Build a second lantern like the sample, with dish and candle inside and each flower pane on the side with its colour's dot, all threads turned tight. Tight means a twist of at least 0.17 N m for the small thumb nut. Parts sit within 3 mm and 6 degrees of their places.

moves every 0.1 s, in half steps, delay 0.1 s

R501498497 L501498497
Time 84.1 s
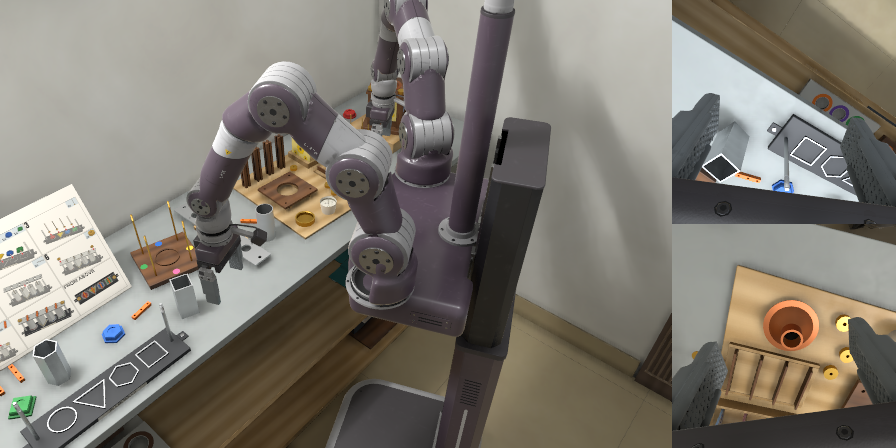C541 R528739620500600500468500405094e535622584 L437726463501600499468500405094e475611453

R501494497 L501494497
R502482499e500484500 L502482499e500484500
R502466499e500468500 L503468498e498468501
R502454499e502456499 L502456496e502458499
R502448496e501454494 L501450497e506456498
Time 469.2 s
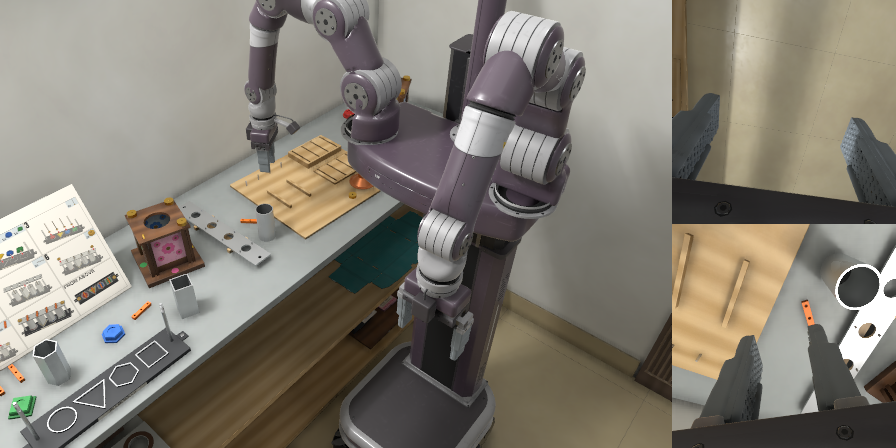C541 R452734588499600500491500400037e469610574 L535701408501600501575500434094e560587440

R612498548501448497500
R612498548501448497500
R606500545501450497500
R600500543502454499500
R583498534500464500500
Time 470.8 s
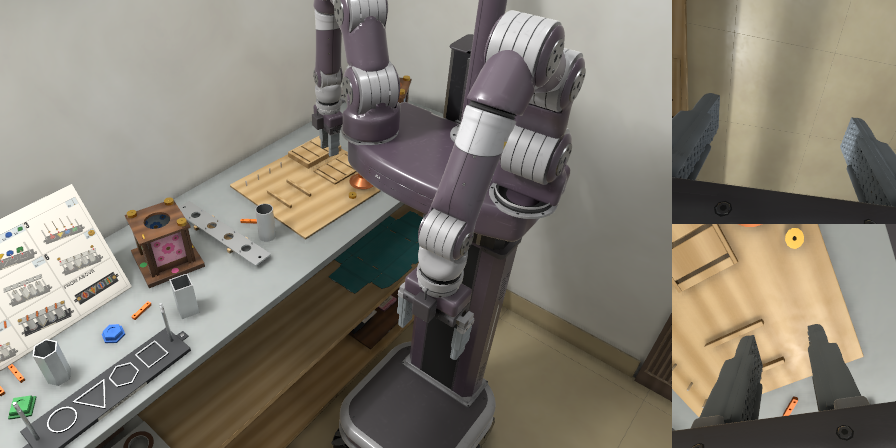C541 R490734604500600500549500413037e495609589 L535701408501600501575500434094e560587440

hold
R502498499
B499501500
B492505500
B480513499
B470521498
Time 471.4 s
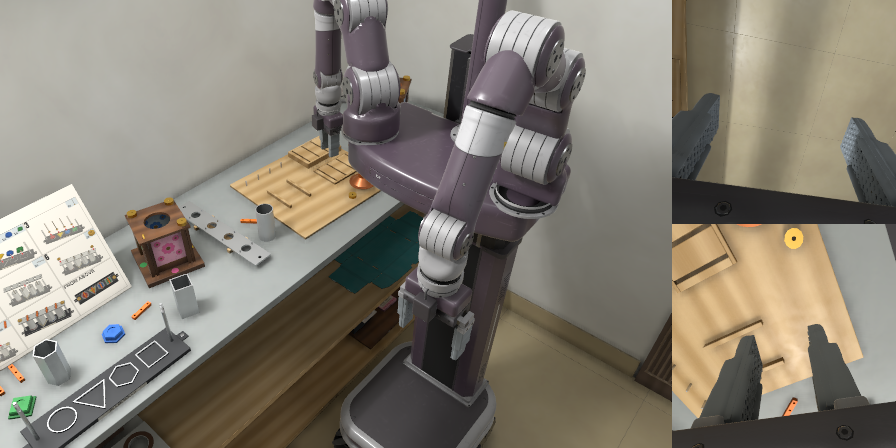C541 R491735604501600500549500413037e500609590 L537701409502600501575499434094e564587441

B466524498
B470520498
B481512499
hold
hold
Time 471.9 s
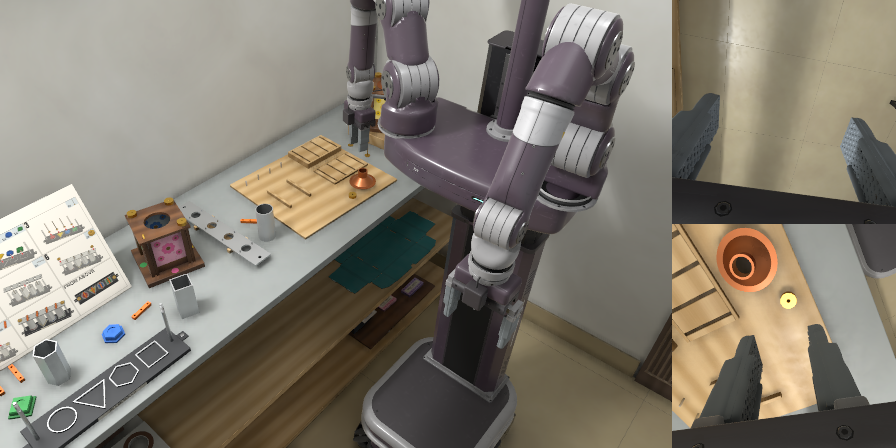C541 R512734610499600500549500413037e514609594 L557701414500600500575500434094e578587445

hold
hold
hold
hold
hold
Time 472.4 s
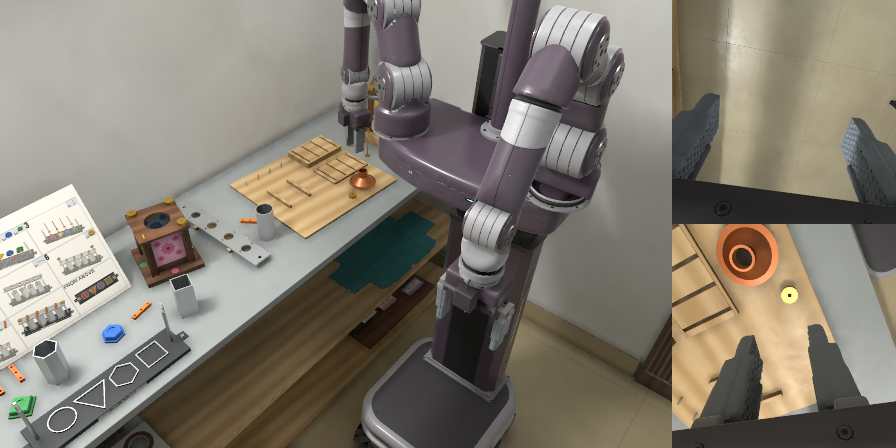C541 R509734609500600500549500413037e514609594 L554701414501600501575500434094e578587445

hold
hold
hold
R501522497
R504550498
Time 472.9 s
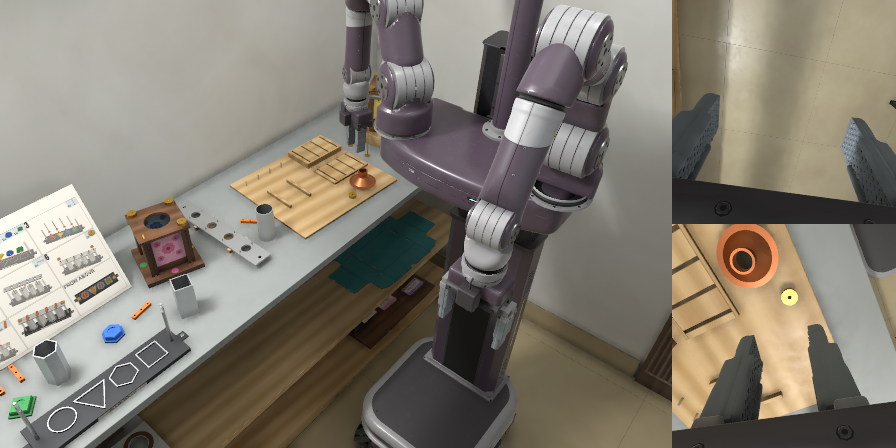C541 R509735609500600500549500413037e514611595 L553701414501600501575500434094e578587445

R505578496e494574521 Le499500498
R502594495e494592519 Le498500496
R502596495e493594517 Le498500496
R502584495
R503562496
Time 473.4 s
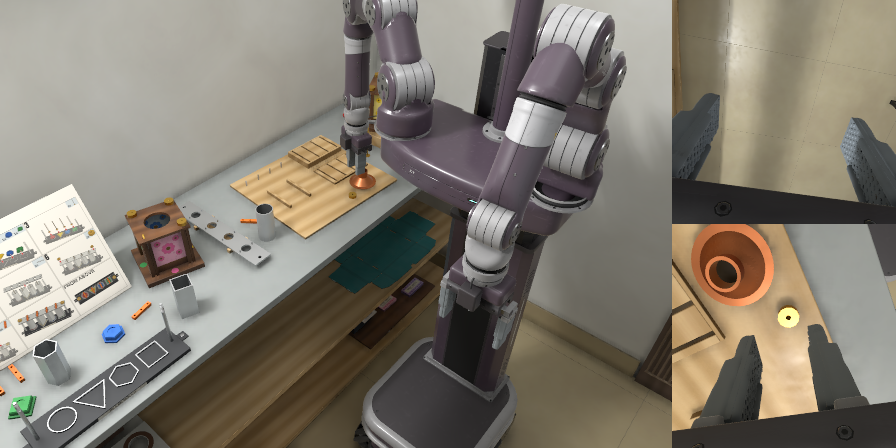C541 R509759609500600499549499413037e512634601 L553701414501600500575500434094e578587445

R503540496
R501518497e503522488 Le499500498
R501504497
hold
hold
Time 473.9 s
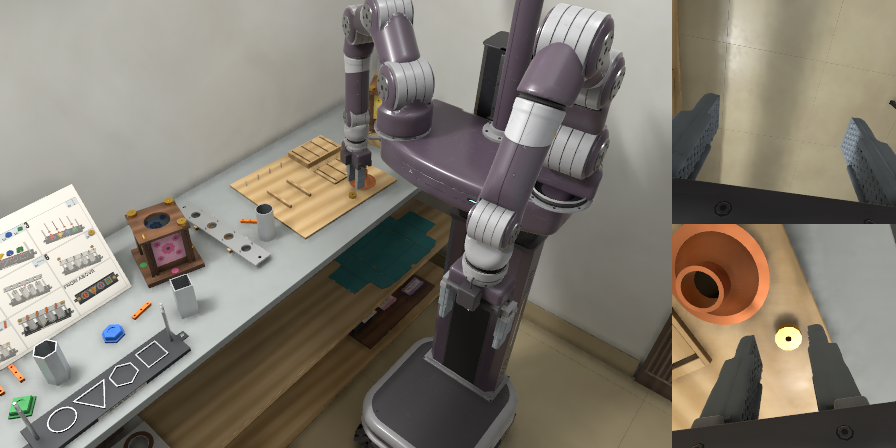C541 R509767608500600500549500413037e512640600 L554701414501600501575500434094e578587444

R494512496e488512508
R488528493e478528515
R488536493
R492538493
R497530495
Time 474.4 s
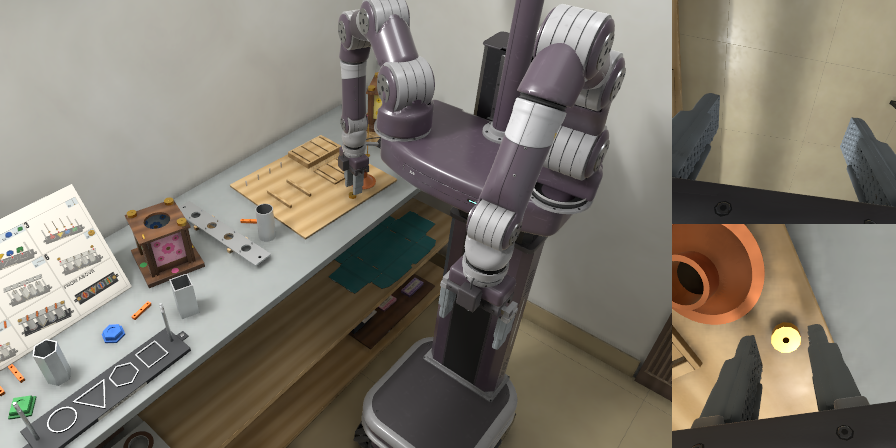C541 R507773607500600500549500413037e509648602 L553701414501600501575500434094e578587445

R501520497
R502510499
hold
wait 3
R502498499
R504498500
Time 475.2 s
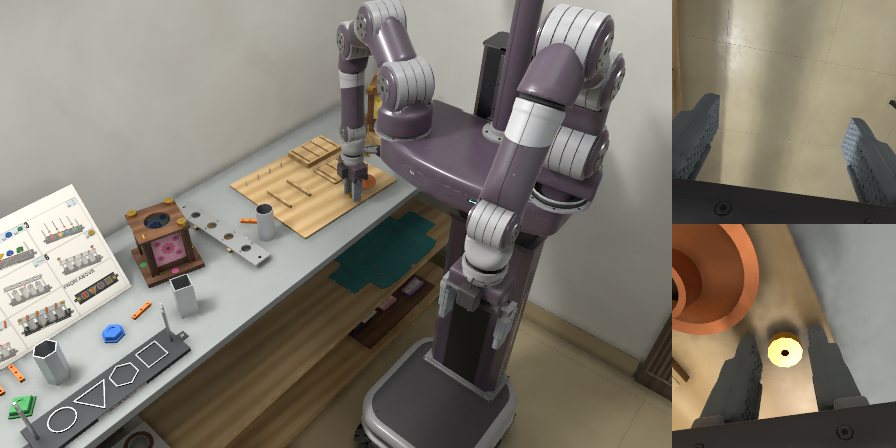C541 R507778607500600500549500413037e508651602 L554701414501600501575500434094e578587445

hold
hold
hold
R499500498500500500463
hold
R502498499
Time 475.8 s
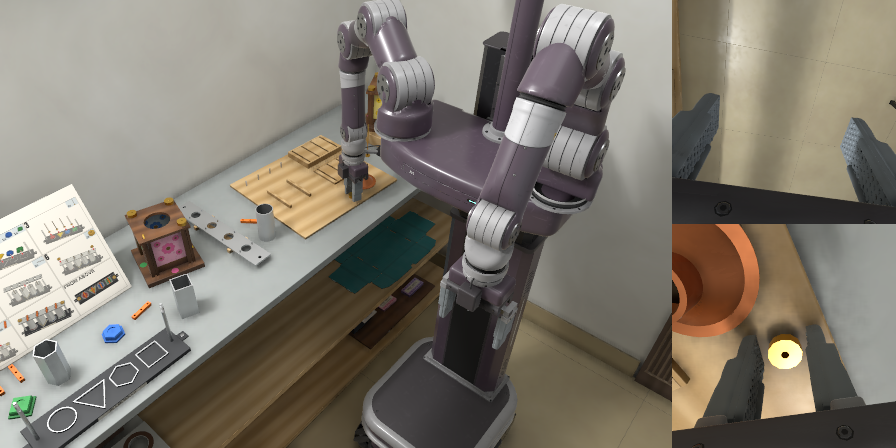C541 R507778607500600500549500413022e509651602 L554701414501600501575500434094e578587445

R502498499
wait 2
R502488499
R502474499
R501450497e496452506 Le502500499
R501424497e495426504 Le501500502
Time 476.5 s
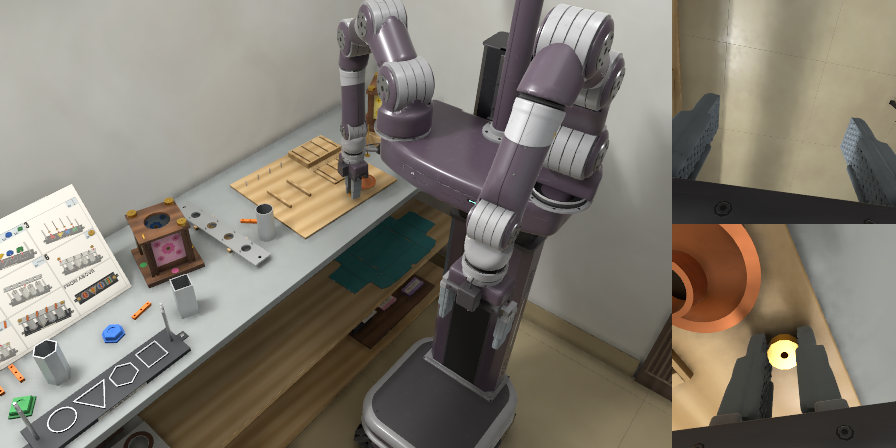C541 R507774607500600500549500413022e509645602 L553701414501600500575500434094e578587445

R500408500e501410497 Le501500502
R502398499
R502392499
R501390497
R483404484499488498500
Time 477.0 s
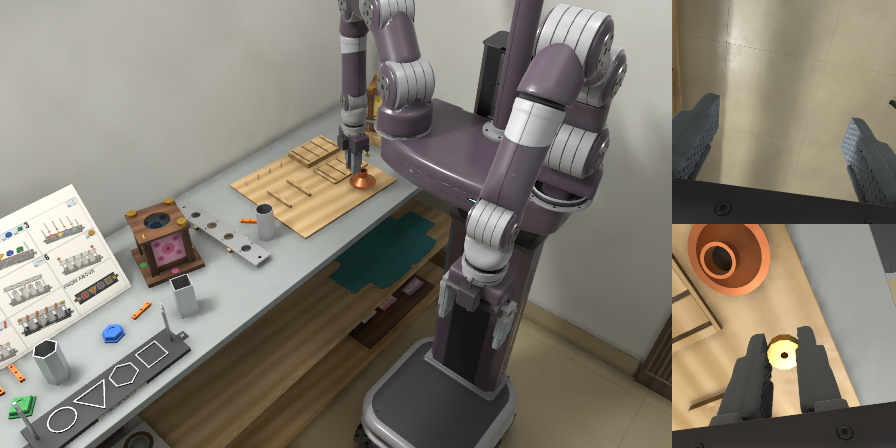C541 R507747607500600501549501413022e511617597 L554701414501600500575500434094e578587445

R454432460497468499500
R430458443497452499500
R416482432498444501500
R409492427498438501500
R408494425500438500500
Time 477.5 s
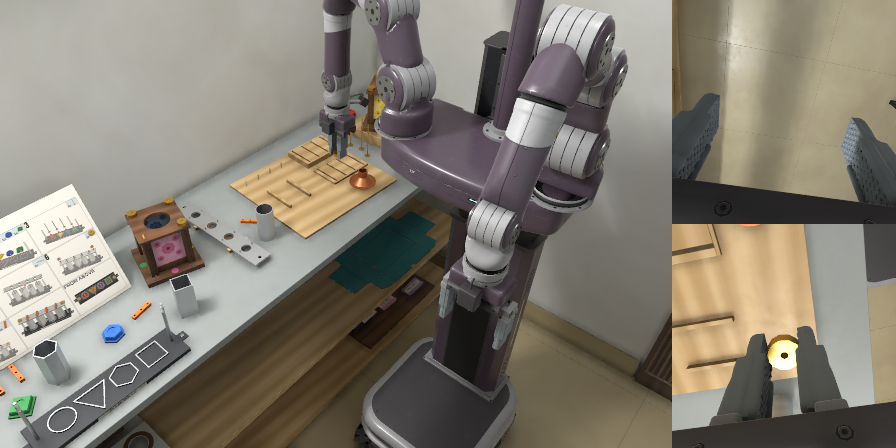C541 R491733594501600500578500437022e496607582 L554701414501600500575500434094e578587445

R408494425501438502500
R410494424499436503500
R411496423496436502500
R408496425496438502500
R408496425498436501500
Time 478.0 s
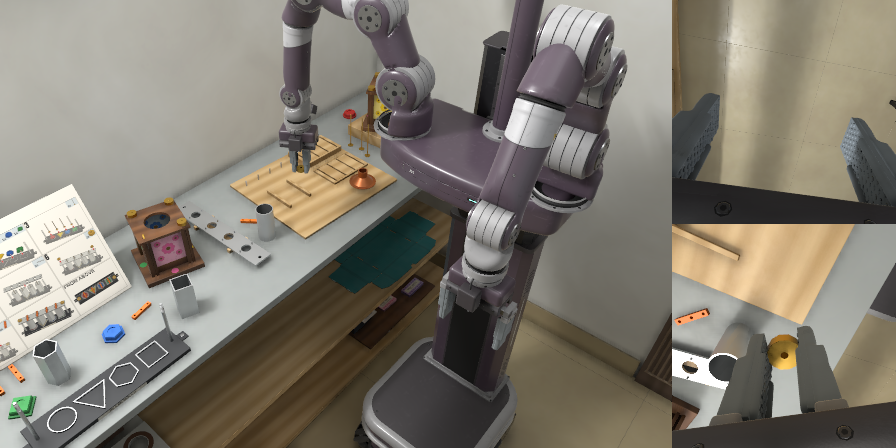C541 R465732573501600501600499493022e480608563 L553701413501600500575500434094e578587445

R410494426498438501500
R410494426496438502500
R409494427497438504500
R409494427499436503500
R410494426498438501500
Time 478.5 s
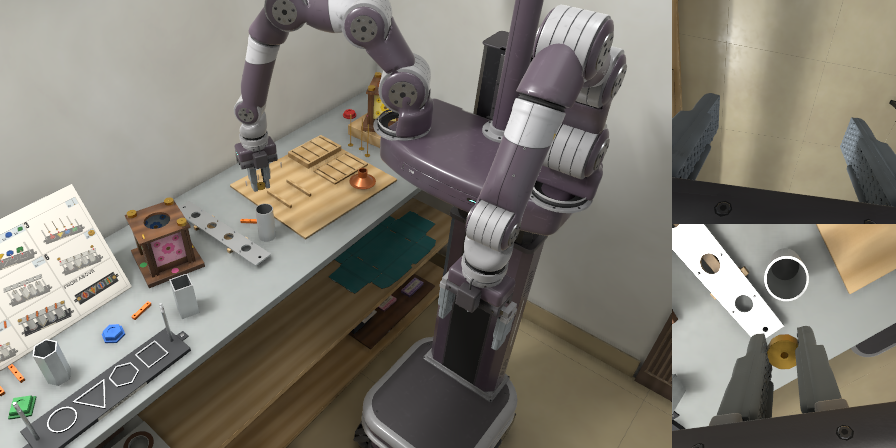C541 R439731553501600501586499550022e470612547 L553701413501600501575500434094e578587445

R410494426498438501500
R410494428496438502500
R413494431497440504500
R422494436499446503500
R436494447499456503500
